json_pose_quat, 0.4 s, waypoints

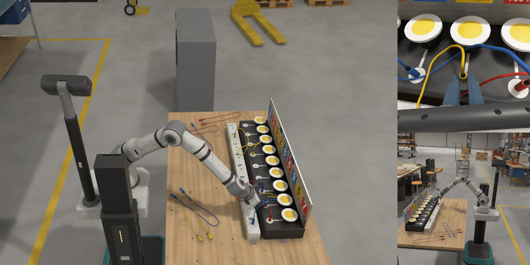R -146 -716 101, 16 -71 -68, -97 -22 0, 12. Base. Camera -1344 -327 1480, 79 -4 -62, -4 -100 1
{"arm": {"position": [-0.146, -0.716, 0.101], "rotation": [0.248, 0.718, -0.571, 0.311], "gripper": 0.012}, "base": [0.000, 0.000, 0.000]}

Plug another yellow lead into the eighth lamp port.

{"arm": {"position": [-0.145, -0.716, 0.081], "rotation": [0.243, 0.720, -0.573, 0.306], "gripper": 0.000}}
